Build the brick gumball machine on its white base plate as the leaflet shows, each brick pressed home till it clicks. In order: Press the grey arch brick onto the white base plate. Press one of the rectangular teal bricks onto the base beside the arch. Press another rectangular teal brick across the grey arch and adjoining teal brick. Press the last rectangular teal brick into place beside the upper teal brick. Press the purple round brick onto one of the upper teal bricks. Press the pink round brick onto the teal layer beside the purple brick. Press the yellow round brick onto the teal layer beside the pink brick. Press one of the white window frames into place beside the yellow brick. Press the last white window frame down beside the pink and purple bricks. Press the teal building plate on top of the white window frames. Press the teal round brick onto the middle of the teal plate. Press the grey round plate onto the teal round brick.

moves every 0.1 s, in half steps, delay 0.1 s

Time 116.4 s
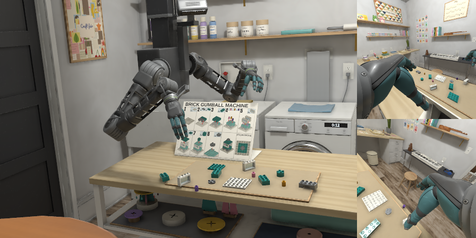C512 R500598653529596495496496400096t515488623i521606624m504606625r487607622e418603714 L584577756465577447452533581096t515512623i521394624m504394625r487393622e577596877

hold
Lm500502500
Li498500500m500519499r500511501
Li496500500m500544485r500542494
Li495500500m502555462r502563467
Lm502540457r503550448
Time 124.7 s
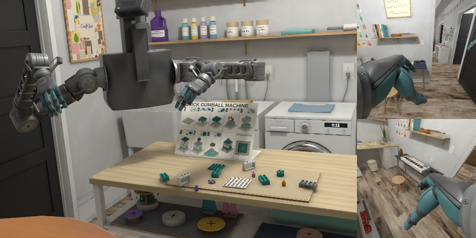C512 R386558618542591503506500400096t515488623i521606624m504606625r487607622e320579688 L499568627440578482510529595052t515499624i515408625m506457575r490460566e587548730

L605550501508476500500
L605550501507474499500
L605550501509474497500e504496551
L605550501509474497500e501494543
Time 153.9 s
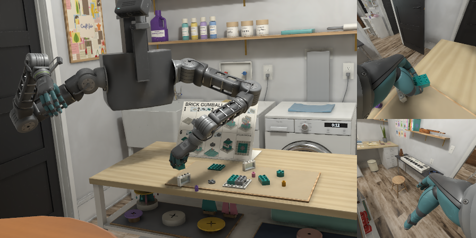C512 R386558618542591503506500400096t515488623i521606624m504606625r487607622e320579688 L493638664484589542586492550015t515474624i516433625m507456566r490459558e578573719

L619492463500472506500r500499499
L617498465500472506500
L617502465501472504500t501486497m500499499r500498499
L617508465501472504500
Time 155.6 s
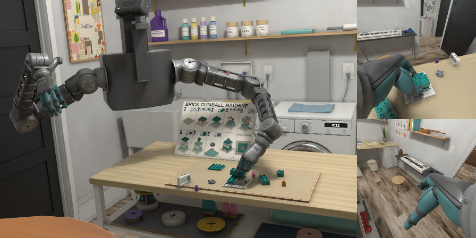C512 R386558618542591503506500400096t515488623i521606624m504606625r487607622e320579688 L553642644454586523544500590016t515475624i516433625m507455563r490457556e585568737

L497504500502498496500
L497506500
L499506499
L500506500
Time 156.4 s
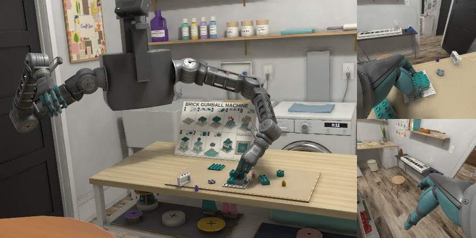C512 R386558618542591503506500400096t515488623i521606624m504606625r487607622e320579688 L553644644455586523543499590016t515475624i516433625m507455563r490457556e585569737

hold
L497502500
hold
hold
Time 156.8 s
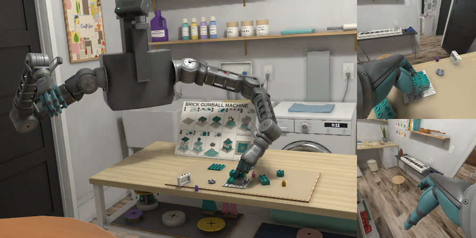C512 R386558618542591503506500400096t515488623i521606624m504606625r487607622e320579688 L553644645455586523543499590016t515475624i516433625m507455563r490457556e585569737

L500502497
hold
L501502499
L503502500
L503502503
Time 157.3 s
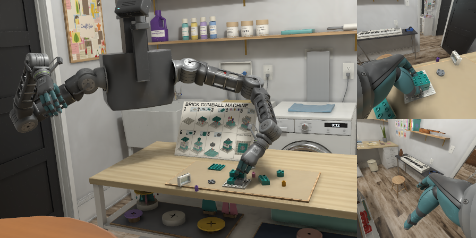C512 R386558618542591503506500400096t515488623i521606624m504606625r487607622e320579688 L553644644455586523543499590016t516475624i516433625m507455563r490457556e585569737

hold
L498504504
L497504503
hold
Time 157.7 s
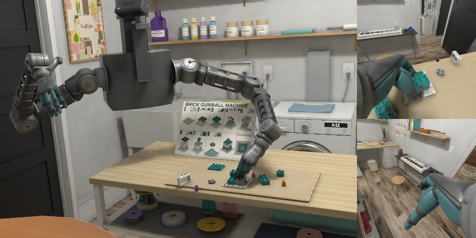C512 R386558618542591503506500400096t515488623i521606624m504606625r487607622e320579688 L553644644455587523543499590016t516475624i516433625m507455563r490457556e585569737

hold
Lt500493499i500507499
Lt501500500i500501500
Lt500502500i500498500
Lt500504500i500496500
L499502501t500510500i501489500m500501503r500501502
Lt500512500i500485500m500501506r500502506
Lt500509500i500486500m500502507r500503507
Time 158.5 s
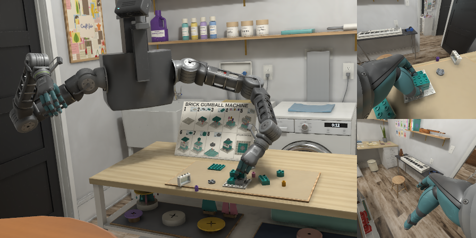C512 R386558618542591503506500400096t515488623i521606624m504606625r487607622e320579688 L553644645455587523543499590023t515480624i515428625m507455564r490457556e585569737

Li499495500m500500506r500502506
Li499500500m500500505r500501504
Lr500500503
L500492500499500496500
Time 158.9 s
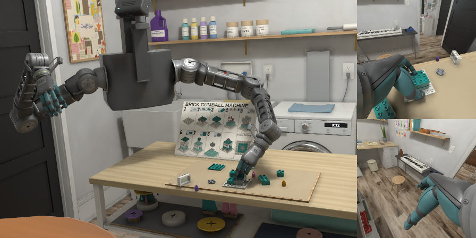C512 R386558618542591503506500400096t515488623i521606624m504606625r487607622e320579688 L553645645455586523543499590037t515489624i515417625m507456572r490460564e585569737

L499478501496500493500
L501468507492500486500m500500501
L506466519488500481500
L512474530487500480500
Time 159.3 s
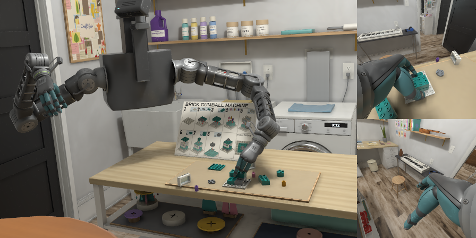C512 R386558618542591503506500400096t515488623i521606624m504606625r487607622e320579688 L553641645460589520543499590037t516489624i515417625m507457574r490460566e586566740

L514488539488500481500
L513500534489500485500
L508512523493500490500
L502518514495500494500
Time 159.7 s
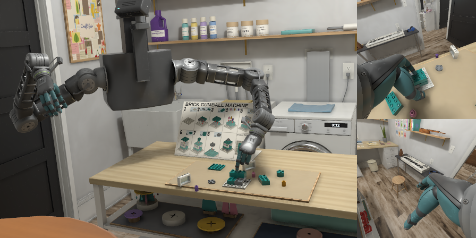C512 R386558618542591503506500400096t515488623i521606624m504606625r487607622e320579688 L556638651472595512543501590037t516489624i515417625m507457574r490460566e588560749

L500522508
L498524510i501501500
L495532513503500500500
L494538517
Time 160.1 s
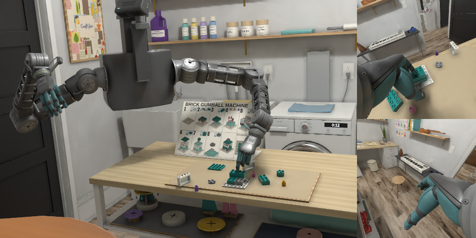C512 R386558618542591503506500400096t515488623i521606624m504606625r487607622e320579688 L557640652474596508543504590038t516489624i515417625m507457574r490460566e588560752

L491544519
L489548524i499504501
L488548522i498503501
L489540518i498504501
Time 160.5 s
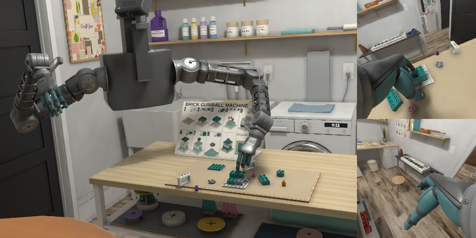C512 R387558618542591503506500400096t515488623i521606624m504606625r487607622e320579688 L557641653473596505542507590037t516489624i516417624m507457574r490460566e588560753

L492526512
L495510507
L499492501i498505501
L500486497i499505501
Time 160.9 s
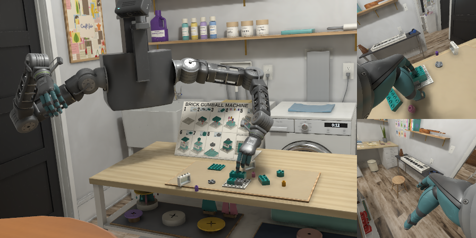C512 R386558618542591503506500400096t515488623i521606624m504606625r487607622e320580688 L557641653473596506543506590038t516489624i515416625m507457574r490460566e588560753

Li500505501
Li501499500
L500498500i501498499
Li501497499
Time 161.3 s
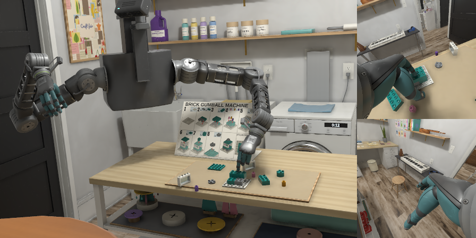C512 R386558618542591503506500400096t515488623i521606624m504606625r487607622e320579688 L557639653474596510543502590035t515489624i514421626m507457574r490460566e588560752

hold
hold
L507494496500494500500t500510500i500489500
L517490492500488497500i500490500
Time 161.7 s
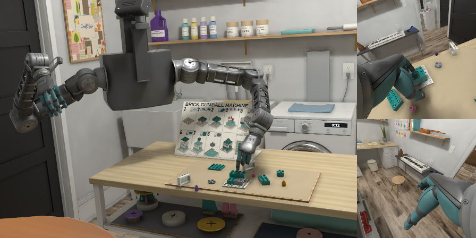C512 R386558618542591503506500400096t515488623i521606624m504606625r487607622e320579688 L557639653474596510543502590037t515489624i515418625m507457574r490460566e588560752

L535488484500478497500
L549492479500472497500e503484500
L568498473500466497500e502490496
L579502468502464496500
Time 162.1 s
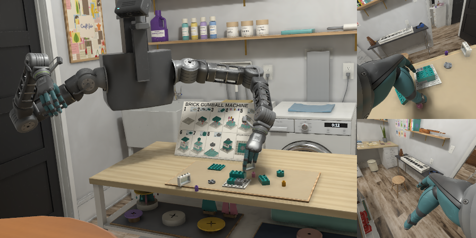C512 R386558618542591503506500400096t515488623i521606624m504606625r487607622e320579688 L564637649475596507528501596051t515499624i515408625m507457574r490460566e588558752

L578510469502464496500
L568514470500468494500
L553516478499474496500
L539516483500478497500
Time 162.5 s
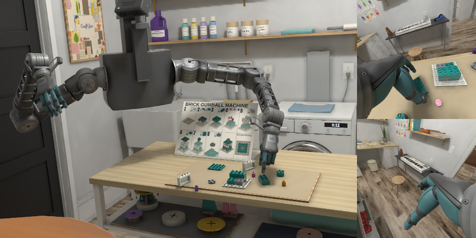C512 R386558618542591503506500400096t515488623i521606624m504606625r487607622e320579688 L579639643476597501505500600051t515499624i515408625m507457574r490460566e588558750

L522516491500482497500
L509514495500488497500
L500508497500494500500
L500504500500498500500
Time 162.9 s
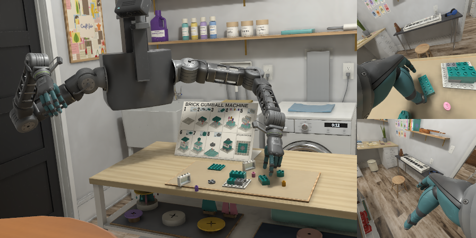C512 R386558618542591503506500400096t515488623i521606624m504606625r487607622e320579688 L583642641478597499494500600051t515499624i515408625m507457574r490460566e588559749

L500500500
hold
L500500500
L497508500
L490520501500498500500
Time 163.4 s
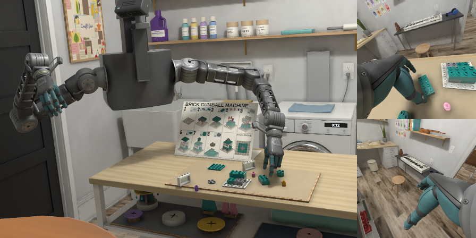C512 R386558618542591503506500400096t515488623i521606624m504606625r487607622e320579688 L583642641478597499494500600051t515499624i515408625m507457574r490460566e588559749

L484530501
L482536501500498500500
L486532499
L489526500
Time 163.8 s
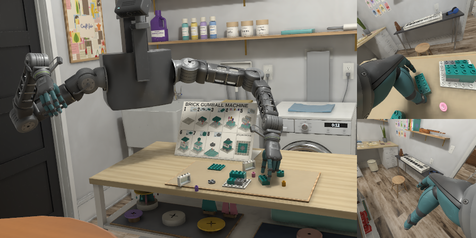C512 R386558618542591503506500400096t515488623i521606624m504606625r487607622e320579688 L581647641478597499493500600051t515499624i515408625m507457574r490460566e588561747

L494516500
L497510500
hold
L500500500
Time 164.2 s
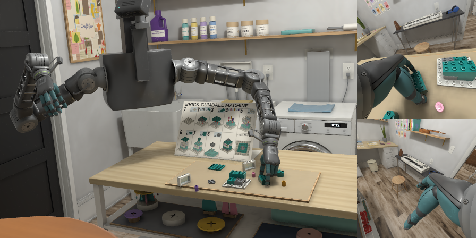C512 R386558618542591503506500400096t515488623i521606624m504606625r487607622e320579688 L579651641478597499493500600051t515499624i515408625m507457574r490460566e587563746

hold
Lt500494500i500507500
Lt500488500i500513500
Lt500488500i500513500
Lt500489500i500505500
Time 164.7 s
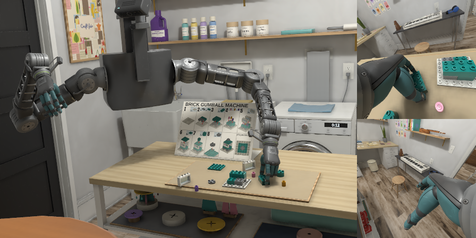C512 R386558618542591503506500400096t515488623i521606624m504606625r487607622e320579688 L579651641478597499493500600041t515492624i515417625m507457574r490460566e587563746

Lt500496500i501505500m500500499
Lt500491500i501511500m500500497r500500497
L500498500t500487499i501516499
L500484500500496500500t501486499m500500497r500500497
L499464501500494500500t501485499i501515498m500500497r500500497
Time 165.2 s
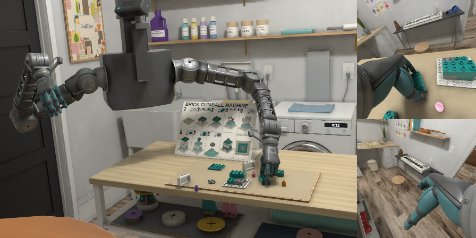C512 R386558618542591503506500400096t515488623i521606624m504606625r487607622e320579688 L579651641478597499493500600039t515491625i515418626m507456572r490460563e587563746

L492438500500488500500m500500497
L483426499500484500500m500500497r500500497
L473436498500474500500
L469460499501464501500m500500497r500499497
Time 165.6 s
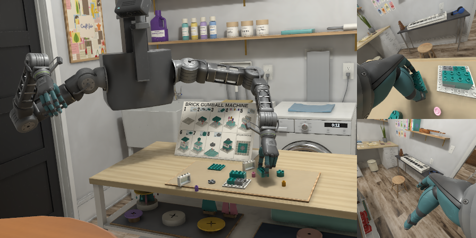C512 R386558618542591503506500400096t515488623i521606624m504606625r487607622e320579688 L578640641478597497485500599039t515491625i515418625m507456568r490460560e588558750

L460480499501460501500
L456488497500458500500m500500497r500499498
L454494494500458500500
L451496494500458500500e499512479
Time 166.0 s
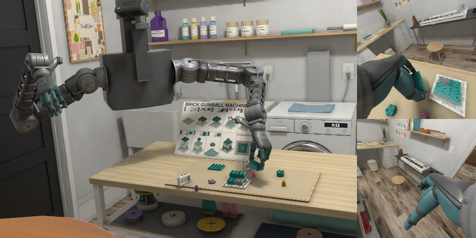C512 R386558618542591503506500400096t515488623i521606624m504606625r487607622e320579688 L570634640479598492461499592039t515491625i515418625m507456565r490459557e588557752

L451500494500460500500m500499498r500499499
L451500494500460500500
L452504495500458500500
L453506497500458500500
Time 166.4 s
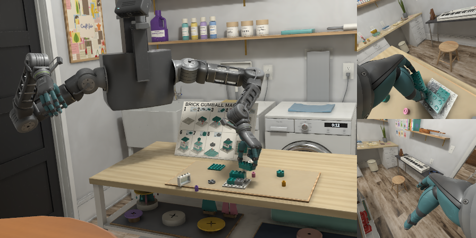C512 R386558618542591503506500400096t515488623i521606624m504606625r487607622e320579688 L561634639483598486437500577040t515491625i515418625m507456563r490458556e588561747

L461506496500462500500
L466506496500464500500
L470510497500470500500
L473514498500474500500
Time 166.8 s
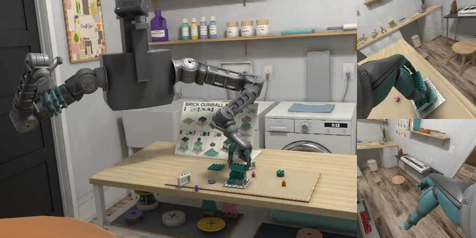C512 R386558618542591503506500400096t515488623i521606624m504606625r487607622e320579688 L553635638487597482418500557040t515491625i515418625m507455562r490458556e585567738

L485514498500482500500
L493510498500486500500
hold
hold
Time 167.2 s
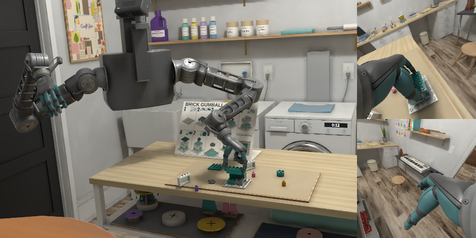C512 R386558618542591503506500400096t515488623i521606624m504606625r487607622e320579688 L549637638490597480411500545040t515491625i515418625m507455562r490458556e583572733

hold
L501508499
L501518499
L501524499503498500500e497502491
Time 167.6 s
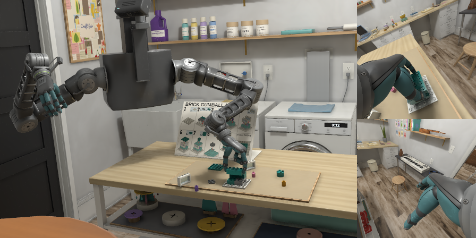C512 R386558618542591503506500400096t515488623i521606624m504606625r487607622e320579688 L549639638490597480410500544040t515491625i515418625m507455562r490458556e583572733

L500522500
L503516500
L501514501
L501510501
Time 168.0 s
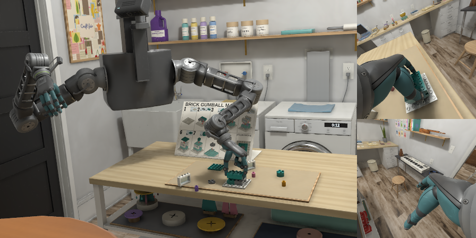C512 R386558618542591503506500400096t515488623i521606624m504606625r487607622e320579688 L549643638490598481410500543040t515491625i515418625m507455562r490458556e582573731

L500506500
hold
L500502503
hold
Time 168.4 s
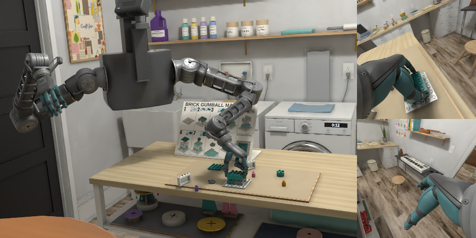C512 R386558618542591503506500400096t515488623i521606624m504606625r487607622e320579688 L550644638490598481410500543040t515491625i515418625m507455562r490458556e582574731

L499502501
L497502500
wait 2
L499502499
hold
L501502499
L503502500
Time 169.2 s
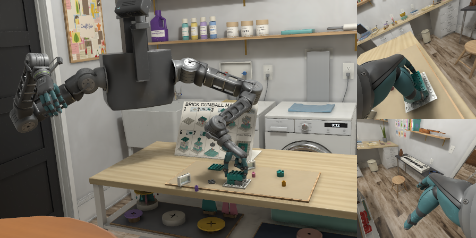C512 R386558618542591503506500400096t515488623i521606624m504606625r487607622e320579688 L549644638490598481410500543040t515491625i515418625m507455562r490458556e582574731

hold
L500504503
hold
L499504501
L499504501500500500500
hold
hold
L500500500
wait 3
Lt500491500i500509500
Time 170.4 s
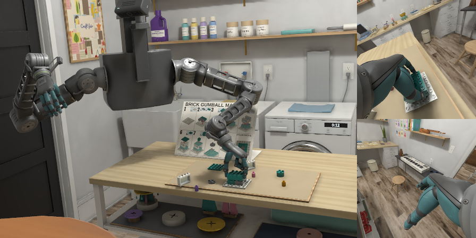C512 R386558618542591503506500400096t515488623i521606624m504606625r487607622e320579688 L549644638490598480410500543040t516492625i515418625m507455562r490458556e582574732

L499502501t500498500i500501500
L499504501t500502500i500498500
Lt500504500i500497500
Lt500505500i500494500m500500502r500501502
Li500494500m500501506r500501505
Lt499501500i500496500m500501508r500501505
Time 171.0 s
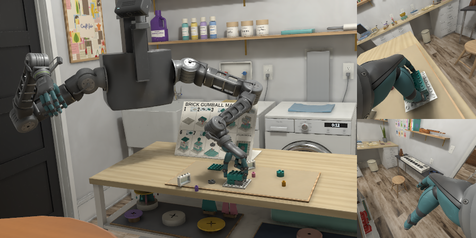C512 R386558618542591503506500400096t515488623i521606624m504606625r487607622e320579688 L549644638490598481410500543047t515496625i515412625m507456564r490458557e582574732

Li500499500m500501507r500501506
L500494500m500500505r500501505
L501480499500500503500t500499500m500500504
L496468501501500504500r500500502
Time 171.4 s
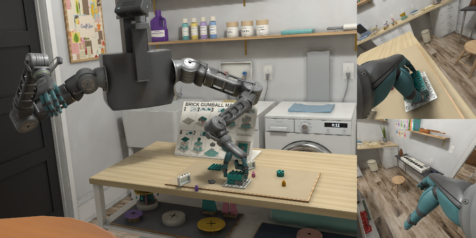C512 R386558618542591503506500400096t515488623i521606624m504606625r487607622e320579688 L549644638490598480410500543048t514497625i515410625m507457572r490460564e582574732

L483464508503500506500
L468472516503500506500r500500501
L460484518503500506500
L463498518
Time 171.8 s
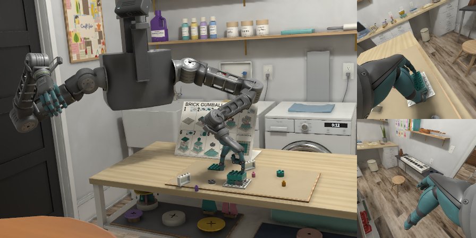C512 R386558618542591503506500400096t515488623i521606624m504606625r487607622e320579688 L545637640486597482410495543048t515496625i515410625m507457574r490460566e583572732

L471510513503500503500
L481518509
L491522508
L494530511
